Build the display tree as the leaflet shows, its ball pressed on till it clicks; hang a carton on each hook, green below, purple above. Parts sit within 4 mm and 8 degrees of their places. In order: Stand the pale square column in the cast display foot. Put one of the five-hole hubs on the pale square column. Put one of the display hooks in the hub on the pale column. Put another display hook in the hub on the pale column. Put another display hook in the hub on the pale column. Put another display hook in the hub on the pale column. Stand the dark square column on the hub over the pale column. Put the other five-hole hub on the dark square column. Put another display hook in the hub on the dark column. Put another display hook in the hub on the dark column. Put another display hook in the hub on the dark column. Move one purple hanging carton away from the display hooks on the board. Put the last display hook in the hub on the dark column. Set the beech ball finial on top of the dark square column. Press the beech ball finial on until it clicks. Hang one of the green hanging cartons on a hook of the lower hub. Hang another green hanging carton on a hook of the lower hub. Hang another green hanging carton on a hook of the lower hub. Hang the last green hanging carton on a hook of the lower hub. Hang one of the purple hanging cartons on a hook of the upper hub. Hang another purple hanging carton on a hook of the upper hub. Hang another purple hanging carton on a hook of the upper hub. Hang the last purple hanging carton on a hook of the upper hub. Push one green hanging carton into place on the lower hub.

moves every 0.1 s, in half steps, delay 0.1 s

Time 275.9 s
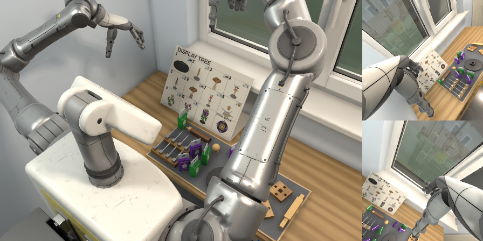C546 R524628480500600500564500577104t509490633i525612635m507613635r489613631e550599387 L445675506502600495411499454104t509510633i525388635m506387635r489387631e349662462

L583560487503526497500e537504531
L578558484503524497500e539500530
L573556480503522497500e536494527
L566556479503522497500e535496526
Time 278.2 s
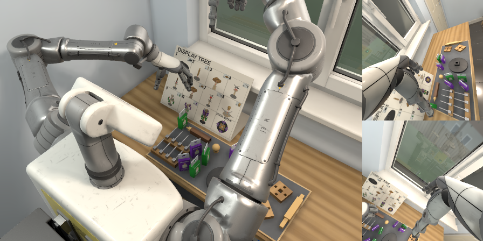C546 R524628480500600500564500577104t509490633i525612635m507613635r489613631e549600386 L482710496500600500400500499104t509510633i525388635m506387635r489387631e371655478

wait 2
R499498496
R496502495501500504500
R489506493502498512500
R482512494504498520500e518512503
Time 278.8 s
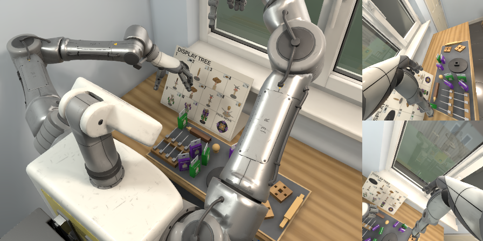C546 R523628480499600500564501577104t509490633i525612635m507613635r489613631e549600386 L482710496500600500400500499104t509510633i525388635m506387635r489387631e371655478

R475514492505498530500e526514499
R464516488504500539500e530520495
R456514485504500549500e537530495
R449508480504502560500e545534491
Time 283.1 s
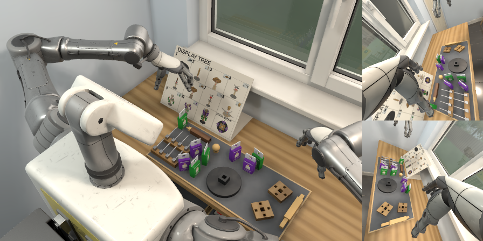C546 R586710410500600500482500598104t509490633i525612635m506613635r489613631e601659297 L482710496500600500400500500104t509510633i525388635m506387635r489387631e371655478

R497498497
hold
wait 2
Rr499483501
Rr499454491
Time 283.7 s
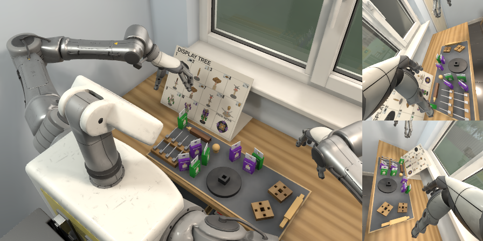C546 R586710409500600500482500598104t509490633i525612635m506613635r488609632e601659297 L482710496500600500400500500104t509510633i525388635m506387635r489387631e371655478

Ri501500500r500434460
Rr501450443
Rr502479452
hold
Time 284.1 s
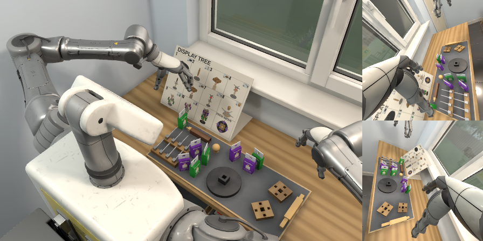C546 R586710409500600500482500598104t509490633i526612635m506613635r488543584e601659297 L482710496500600500400500500104t509510633i525388635m506387635r489387631e371655478

hold
R499508498502496499500t500503501i500498501m500499500
R499520498500494497500t501506501i500495501m500495500
R499530498502492496500t501509501i500492501m500492500
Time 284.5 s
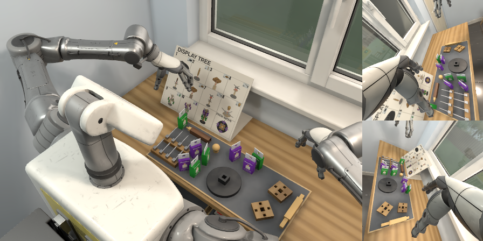C546 R586712410501600501480500598101t509493634i526609636m506611635r490543572e601660297 L482710496500600500400500500104t509510633i525388635m506387635r489387631e371655478

R497536497503490495500t502510500i500492499m500490500
R497544497505488493500t502509499m500490500
R497550497505486490500t501509500i500498498m500489500
R497552497505484490500t501509500i500497499m500489500
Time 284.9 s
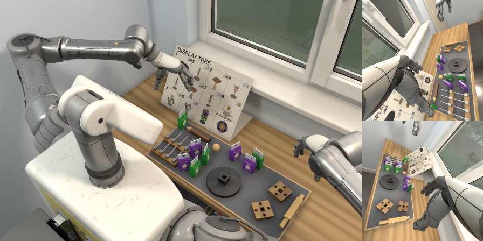C546 R586720410505600503473498596080t511504634i525600636m506600635r490543572e601664297 L482710496500600500400500500104t509510633i525388635m506387635r489387631e371655478

R497552497505484493500t502510500i500493500m500489500
R499552498506486492500t502510500i500490500m500489500
R499552498505486490500t502510500i500489500m500489500
R496552498505486490500t501509500i500489500m500495500
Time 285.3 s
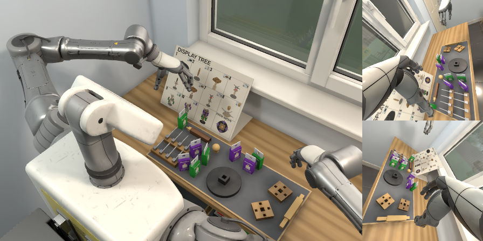C546 R586732410511599508462497592057t513515634i525592635m506586635r490543572e600670296 L482710496500600500400500500104t509510633i525388635m506387635r489387631e371655478

R497552497505484490500t500502500i500489500m500495500
R497552497504484492500t500502500i500495500
R499552498505486493500t500498500i500499500m501500500
R497554497506486492500t501511498i500496499m500495498r500500498
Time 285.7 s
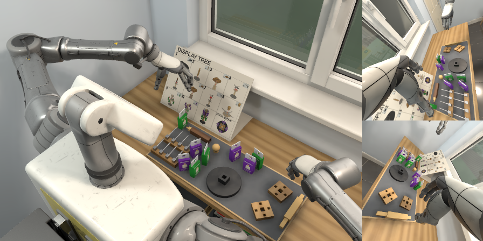C546 R586743410516598512451497587043t514521634i525581636m506580635r490543572e599677297 L482710496500600500400500500104t509510633i525388635m506387635r489387631e371655478

R497552497505486490500t500501500i500498500m500499500r500500499
R497552497505484490500t500502500i500498500m500498500
R499552498505484490500t499497501m500501501r500500501
R499552498506486492500
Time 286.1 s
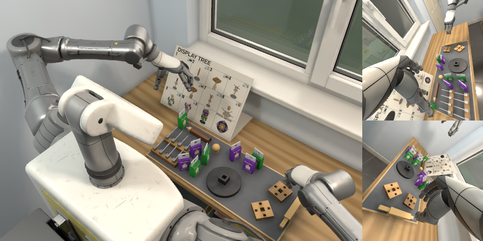C546 R586755410520596518441497581038t514524634i525579635m507578635r490543571e598683297 L482710496500600500400500500104t509510633i525388635m506387635r489387631e371655478

R497552497505486493500
R497552497504486492500
R499552498505486490500
R499552498505484490500
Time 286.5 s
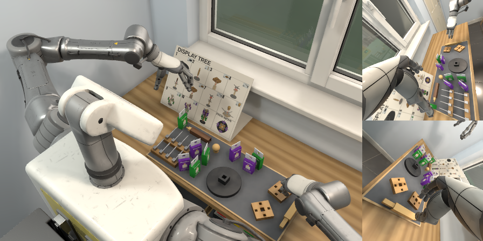C546 R586767410523594524433498574039t514523634i525579635m507578635r490544571e597688299 L482710496500600500400500500104t509510633i525388635m506387635r489387631e371655478

R497552497504484492500
R497548497505488493500
R499544498505490493500
R499538496502494496500
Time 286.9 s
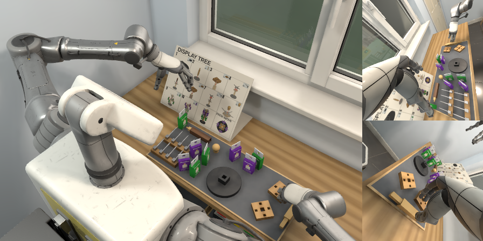C546 R586778411526592530425500566039t514523634i525579635m507578635r490544572e596693301 L482710496500600500400500500104t509510633i525388635m506387635r489387631e371655478

R497528497
R497514497
R499502498
hold
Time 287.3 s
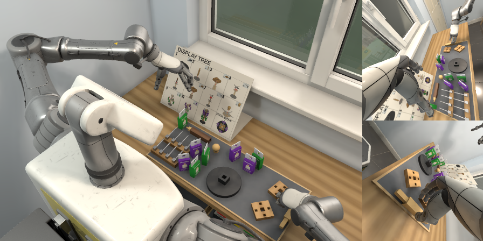C546 R586783411526592530424500565039t514523634i525579635m507578635r490544572e595696303 L482710496500600500400500500104t509510633i525388635m506387635r489387631e371655478

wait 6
R499516498502498499500
R502532499
R502534499
R500526500
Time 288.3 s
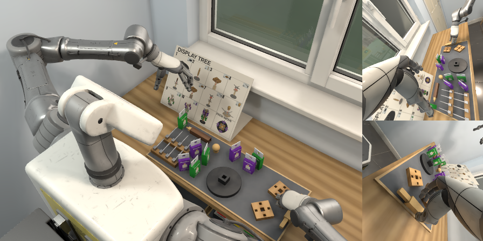C546 R586787411526591531423500564039t514523634i525579635m507578635r490544572e594697304 L482710496500600500400500500104t509510633i525388635m506387635r489387631e371655478

R499516498
L497498497
hold
hold
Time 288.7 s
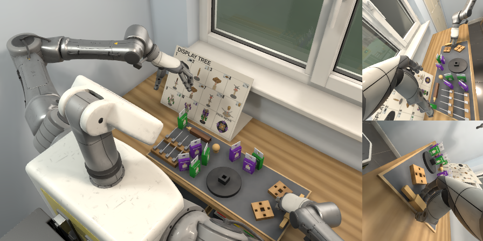C546 R586791411526591531423500564039t514523634i525579635m507578635r490544572e593699305 L482710496500600500400500500104t509510633i525388635m506387635r489387631e371654478

Rt500502500i500499500m500498500
Rt501505500i500495500m500495500
Rt501505500
Rt501505500i500495500m500495500
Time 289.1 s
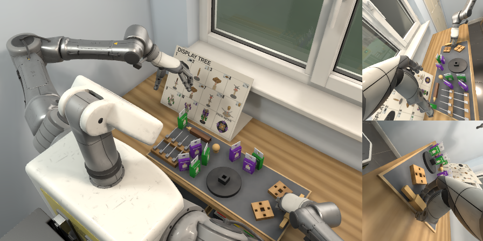C546 R586791411526591531423500564033t515526634i525576635m507575635r490544572e593699305 L482710496500600500400500500104t509510633i525388635m506387635r489387631e371654478

Rt501504500i500495500m500495500
Rt501504500i500495500m500495500
Rt501504500i500495500m500495500
Rt501504500i500495500m500495500
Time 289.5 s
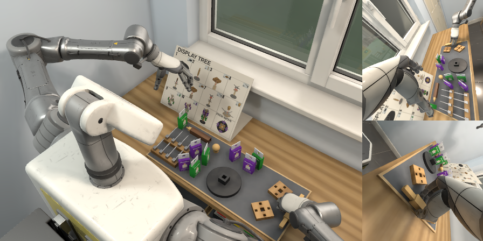C546 R586791411526591531423500564022t515531634i525569635m507569635r490544572e593699305 L482710496500600500400500500104t509510633i525388635m506387635r489387631e371654478

Rt500499500i500495500m501500500
Rt501506498i500497499m500497498r500500499
Rt502518494i499493497m500493496r500500497
Rt503528490i498489496m499488495
R497494500501500502500t503528490i498487496m499487495r500500497
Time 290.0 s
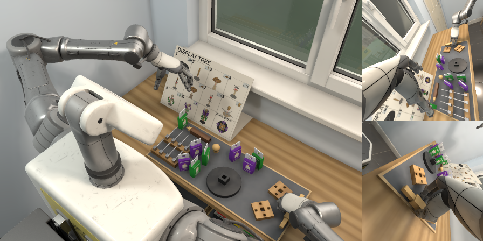C546 R586791411526591531423500564019t516532634i526568635m507568635r490544570e593699305 L482710496500600500400500500104t509510633i525388635m506387635r489387631e371654478

R490472506499506508500t503527491r500500497
R479446512499512517500t502526490i498487495m499487494r500500497
R467432523497522531500t502526490r500500497
R455426533496532545500t502526490r500500497
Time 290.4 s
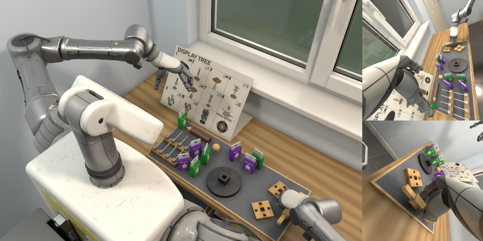C546 R584785412522593530426496568018t516533634i526568635m507568635r490544566e594697305 L482710496500600500400500500104t509510633i525388635m506387635r489387631e371654478

R447428537496536551500t502526490r500501497
R446432538497536549500t502526490r500501497
R447438537497536549500t502526491
R449444535499536551500t502526491r499501498
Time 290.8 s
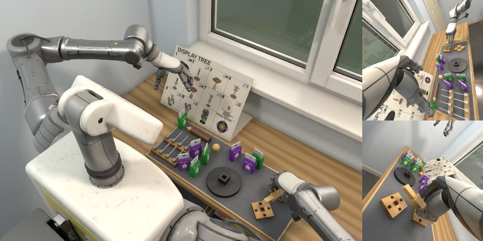C546 R573770420495597524451476584018t516533634i526568635m507568635r490544563e594698305 L482710496500600500400500500104t509510633i525388635m506387635r489387631e371654478

R446454535499536551500t502526490
R448460534497536549500t502526490r500502499
R445468534497534549500t502526490
R445474534499536551500t502526491
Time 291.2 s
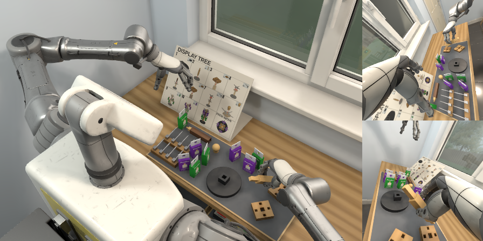C546 R559759429463589528491467594018t516533634i526568635m507567635r489546560e587711305 L482710496500600500400500500104t509510633i525388635m506387635r489387631e371654478

R445480534499536551500t502526491
R445488534497536549500t502526491
R445496531497536549500t502526490
R445502531497536549500t502526490m500488495
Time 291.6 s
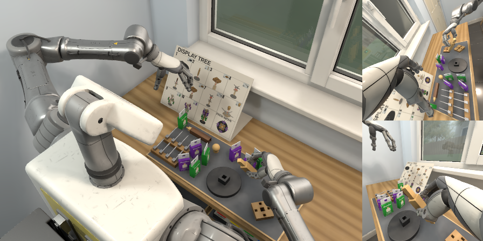C546 R547755436443573537524472593018t516533634i526568635m507567635r489547560e574727306 L482710496500600500400500500104t509510633i525388635m506387635r489387631e371654478

R443506532497538549500t502526490
R442512531496536548500t501526490
R450524527498530541500t501526490
R461532520499524530500t501526491
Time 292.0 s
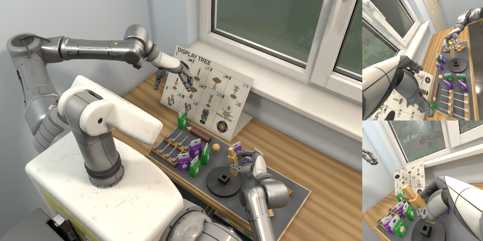C546 R535755444431551552555490583018t516533634i526568635m508567635r489547560e546747309 L482710496500600500400500500104t509510633i525388635m506387635r489387631e371655478

R478522508500514516500t501526491
R493508501500504506500t501526491
R500500497500500500500t501526490
R500498497t501526490
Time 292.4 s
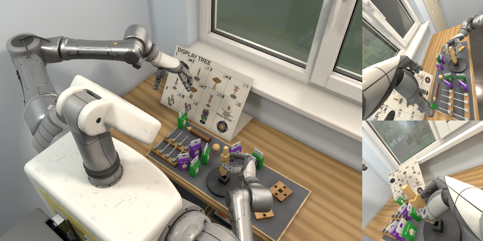C546 R530759447430541559565500576018t516533634i526568635m508567635r489547560e532752311 L482710496500600500400500500104t509510633i525388635m506387635r489387631e371655479

Rt501526490
Rt501526490
Rt501526490
Rt501526490
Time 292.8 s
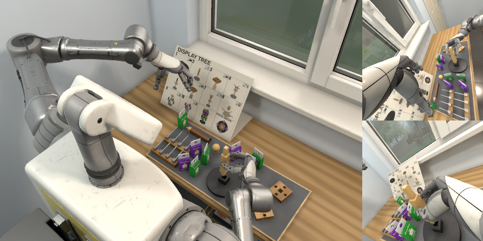C546 R530759447431541559565500576018t516533634i526568635m508567635r489547560e531752312 L482710496500600500400500500104t509510633i525388635m506387635r489387631e371655478

Rt501526490
Rt501526490
Rt501526490
Rt501526490
R502502496t501526490
R502508493499502498500t501526490
R504512492t501526490
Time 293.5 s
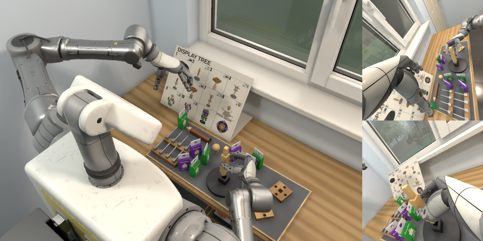C546 R530760447431541559565500576018t516533634i526568635m508568635r489547560e532752311 L482710496500600500400500500104t509510633i525388635m506387635r489387631e371655478

R502512493499502498500t501526490
R500516494t501526490
R500520497t501526490
R500526497t501526490
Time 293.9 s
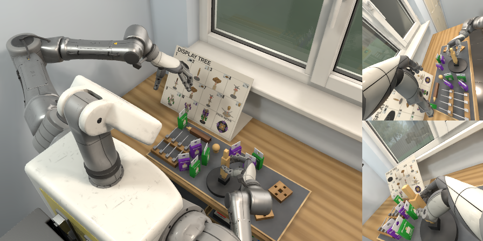C546 R530764446432543559566500575018t516533634i526568635m508568635r489547560e530753311 L482710496500600500400500500104t509510633i525388635m506387635r489387631e371655478

R500526497t501526490
R500518497t501526490
R500504497t501526490
Rt501526490
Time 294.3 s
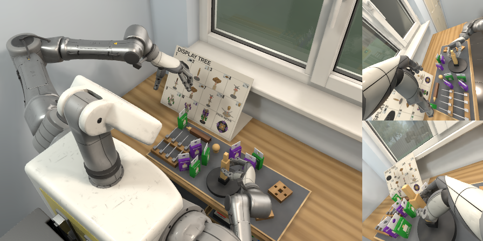C546 R531768446432542560566499575018t516533634i526568635m508567635r489547560e530753310 L482710496500600500400500500104t509510633i525388635m506387635r489387631e371655478

R500502497t501526490
Rt501521493i498490497m499490496
Rt500508498i499496499m499496499
R499500496t500499500i500501500m500501500
hold
Ri500501500
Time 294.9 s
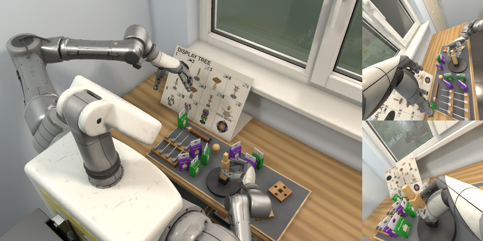C546 R530768446432543560566499575020t516532634i526568635m507568635r489547560e530753310 L482710496500600500400500500104t509510633i525388635m506387635r489387631e371655479

Rt500499500m500501500
R502498496t500498500i500502500m500502500
R516490484t499494500i500507500m500507500r500499503
R532482470502498499500t499491500i500510500m500510500r500498506
R543482461499494490500t498489500i500512500m499511500r500497507
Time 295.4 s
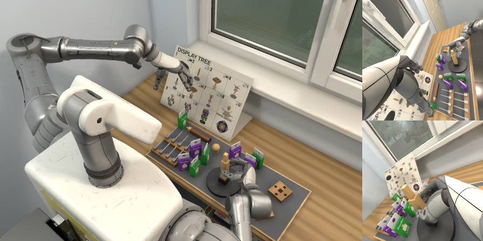C546 R532767445432543559566500575027t515529634i526572635m508572635r489546561e531752309 L482710496500600500400500500104t509510633i525388635m506387635r489387631e371655479

R548488457494486481500t498489500i500511500m499511500r500498507
R543498458488476468500t498489500i500511500m499511500
R539510462487470456500t498489500i500511500m500511500r500500503
R534516463486466452500t498489500i500511500m500511500
